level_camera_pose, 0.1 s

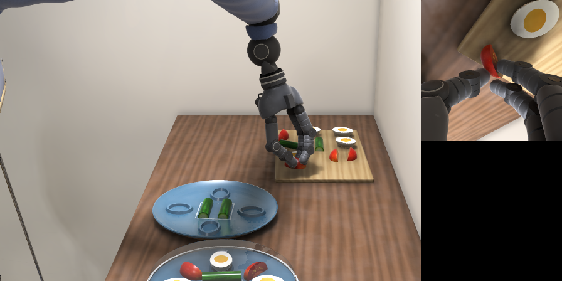R 181 621 1466, 27 94 -21, 83 -12 54, 3, tips 0 -14 176, 15 16 179, -15 8 177. Base. Camera 1529, -1 36 93, 100 3 0
R545655617527594479583488554003t500500500i500500500m500500500 B500500500

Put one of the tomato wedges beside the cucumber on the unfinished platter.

R538650611529595489577484562000t500502500i500495499m500501500
